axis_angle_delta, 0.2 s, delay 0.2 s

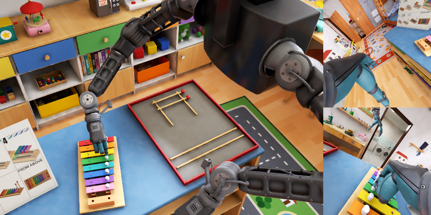R 486 -170 71, 1 34 -94, 26 91 33, 0, tips 21 44 80, 17 48 125, 6 44 75, -10 40 66. L 429 319 239, 0 0 -100, -100 0 0, 96, tips 15 12 123, 21 -106 124, 4 -106 125, -13 -107 122. Camera 716 664 1171, -36 -61 -71, -86 50 1

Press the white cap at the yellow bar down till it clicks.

right position: -1.0 -2.9 0.5; rotation: -0.64 -0.37 -0.67 0.1; thumb: 0.0 0.0 0.1; index: 0.0 -0.1 0.0; middle: 0.0 0.0 0.0; ring: 0.0 0.0 0.0
left position: 0.0 0.0 0.0
